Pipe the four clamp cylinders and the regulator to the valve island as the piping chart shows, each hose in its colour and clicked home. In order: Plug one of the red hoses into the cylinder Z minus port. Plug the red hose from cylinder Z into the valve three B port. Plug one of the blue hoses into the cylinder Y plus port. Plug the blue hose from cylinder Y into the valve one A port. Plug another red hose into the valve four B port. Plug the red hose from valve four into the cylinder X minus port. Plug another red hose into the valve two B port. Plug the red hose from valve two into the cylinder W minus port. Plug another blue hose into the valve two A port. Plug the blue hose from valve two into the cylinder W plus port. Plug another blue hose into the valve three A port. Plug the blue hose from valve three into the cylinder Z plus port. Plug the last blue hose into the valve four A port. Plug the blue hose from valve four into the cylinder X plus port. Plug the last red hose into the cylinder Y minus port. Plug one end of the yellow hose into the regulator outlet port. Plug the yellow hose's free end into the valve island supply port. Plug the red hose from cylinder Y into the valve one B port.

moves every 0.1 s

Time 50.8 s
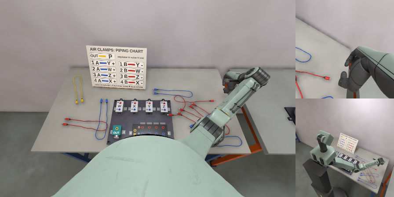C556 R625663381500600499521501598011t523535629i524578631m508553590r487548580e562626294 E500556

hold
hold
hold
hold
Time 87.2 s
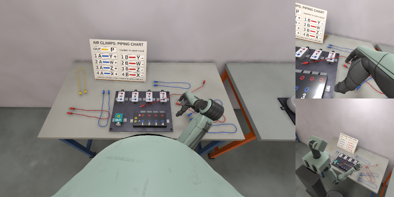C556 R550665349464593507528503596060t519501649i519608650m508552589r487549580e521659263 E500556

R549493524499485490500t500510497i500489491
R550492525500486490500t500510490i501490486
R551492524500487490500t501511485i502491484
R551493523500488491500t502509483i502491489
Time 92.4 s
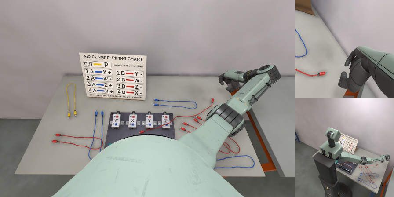C556 R627663384508600504461500592012t522534629i524578631m508552589r487548580e573608301 E500556

hold
hold
hold
hold
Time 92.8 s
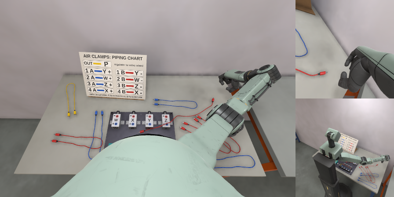C556 R627663384508600504461500592012t522534629i524578631m508552589r487548580e573608301 E500556

R499503500
R499506500
R500509500
R500512500
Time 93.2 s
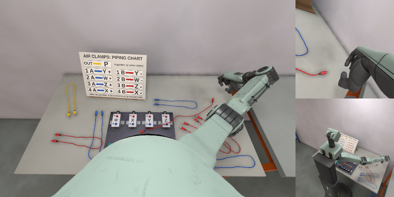C556 R627666384508600504461500592012t522534629i524578631m508552589r487548580e573609301 E500556

R500515500
R500517500
R500516499
R500513499
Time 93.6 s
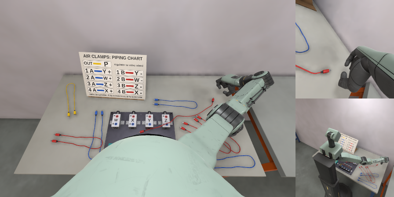C556 R627672384508600504461500592012t522534629i524578631m508552589r487548580e573608301 E500556

R500509500
R500506500
hold
hold
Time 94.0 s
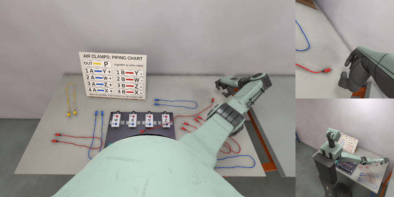C556 R627675384508600504461500592012t522534629i524578631m508552589r487548580e573608301 E500556

hold
R500500500
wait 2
R498502499500498499500
R495506497501495497500
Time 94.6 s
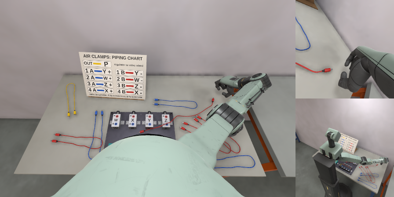C556 R626676384509599504459500591012t522534629i524578631m508552589r487548580e573608301 E500556

R491511494502492495500
R488516491503490494500
R487519490504488493500
R487521490505488493500
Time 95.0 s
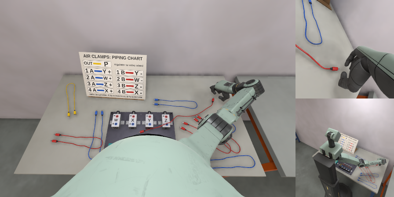C556 R622682380517598510446500584012t522534629i524578631m508552589r487548580e567620297 E500556

R490520493504490494500
R493519495503493495500
R496514497502497497500
R498511498501499499500
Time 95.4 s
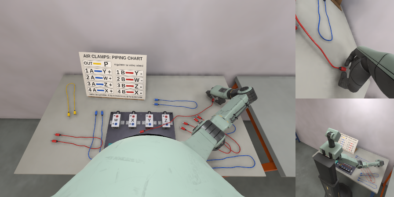C556 R619691378523596518437501578012t522534629i524578631m508552589r487548580e563627293 E500556

R500506500
R500504500
hold
Ri499500500
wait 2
R499501500
R499502500
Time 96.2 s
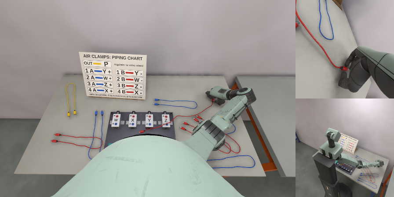C556 R619692378523596518437500578012t522534629i523578630m508552589r487548580e563627293 E500556

hold
R500502500
hold
Ri500501501
Rt500502500i500499501
Rt500505500i500496501
hold
Ri501496501
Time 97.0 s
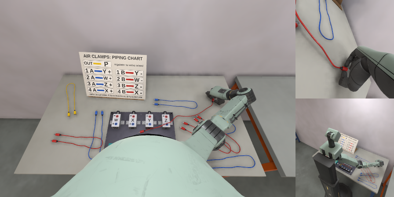C556 R619692379523596518437500578006t522538629i524575630m508552589r487548580e563627293 E500556

Ri501496500
Rt500501500i501496500
Rt500501500i500496500
Rt500498500i500500501
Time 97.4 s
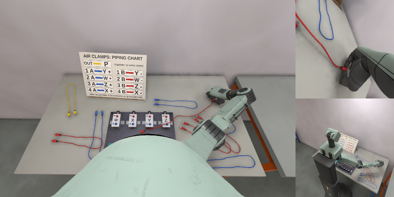C556 R619692379523596518437500578003t522539629i525571630m508552589r487548580e563627293 E500556

Rt500502498i500497499m500500499r500500498
Rt501506496i501494497m500500496r500500496
Rt501511496i501490496
Rt501509497m500500496r500500496
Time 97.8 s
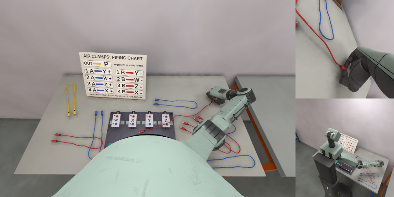C556 R619692378523596518437500578000t523541627i525569629m508552586r487549576e563627293 E500556

R500500499m500500496r500500497
R500497500t501508497i502491496m500500496r500500497
R500492500t501509497i502490495m500500496r500501497
R500483500t500505498i501493497m500500496r500501497
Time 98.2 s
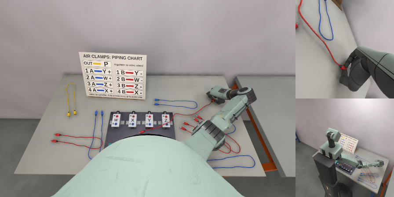C556 R619691378523596518437500578000t523542628i525569630m508552582r487549573e563627293 E500556

R500477500t500503499i501496498m500500496r500501497
R500474500m500500497r500501497
R500475500m500501497r500501497
R500481500i501495497
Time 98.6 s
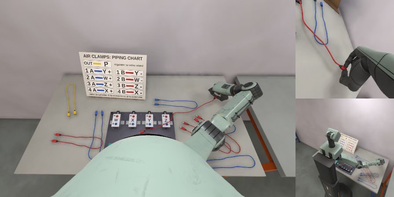C556 R619681378523596518437500578000t523542628i525569631m508552578r487550569e563628293 E500556

R500488500t500504499i501494497r500501498
Rt500503499i500495497m500501499
R500498500
hold
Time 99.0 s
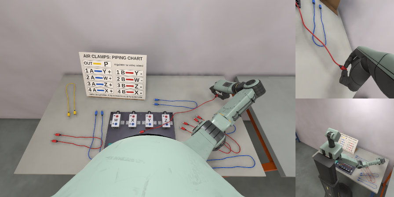C556 R619677378523596518437500578001t523541628i524569631m508554575r487551567e563627293 E500556

hold
hold
hold
B495500500
B483500500
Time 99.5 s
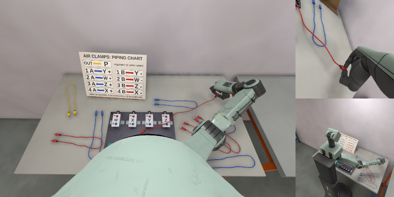C556 R619677378523596518437501578001t523541628i524569631m508554575r487551567e563627292 E500556

B469500500
B459500500
R500497496 B454500500
B455500500
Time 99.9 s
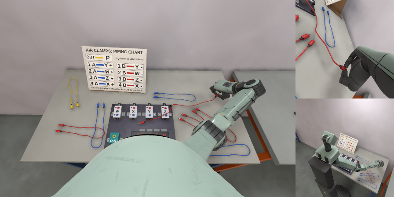C556 R619676379523596518437500578001t523541628i524569631m508554575r487551567e563627294 E500556

B462500500
B473500500
B487500500
hold
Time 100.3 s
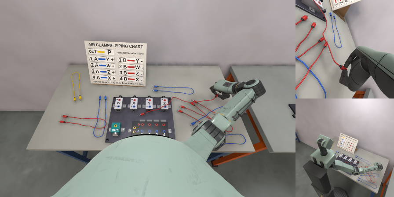C556 R619676379523596518437500578001t523541628i524569631m508554575r487551567e563627294 E500556

hold
hold
hold
hold
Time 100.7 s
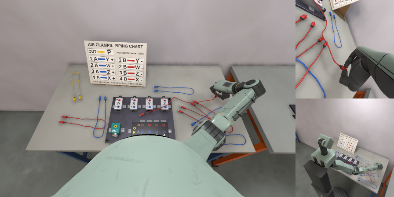C556 R619677378523596518437500578001t523541628i524569631m508554575r487551567e563627293 E500556

hold
hold
R500496501
R499490499t499502500
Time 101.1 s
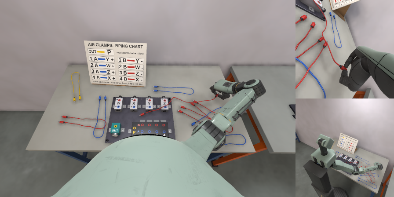C556 R619676378523596518437500578001t523541628i524569631m508554575r487551567e563627293 E500556

R497483498501501500500
R493477497502502500500
R487472496503504499500
R483469495504505498500t500504499i501495497
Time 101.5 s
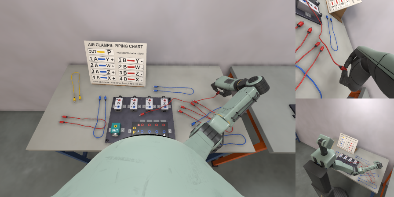C556 R616666377525595520440499580001t522541629i524569630m508554575r487551567e560631291 E500556

R479468493505506498500t500505498i501494496
R477469493505507498500t501506498i502493496
R476471493505508498500t501507497i502492495
R474471493506508498500t501508497i502490494
